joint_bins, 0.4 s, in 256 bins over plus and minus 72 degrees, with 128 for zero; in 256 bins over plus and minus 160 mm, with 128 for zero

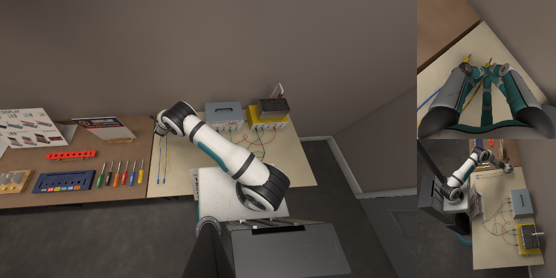R joints -48 75 74 72 -24 63, 629 485 876, 68 17 -72, 1 -98 -22, 7, tips 0 -12 145, 11 -4 145, 7 9 145, -6 11 146, -12 -6 146. Torso joints 866. Base. Camera 6 187 1792, 45 -3 -89, -7 -100 0

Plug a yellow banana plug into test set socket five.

132 113 158 100 121 159 0 128 128 128 128 128 128 128 128 128 128 128 128 128 128 128 128 128 128 128
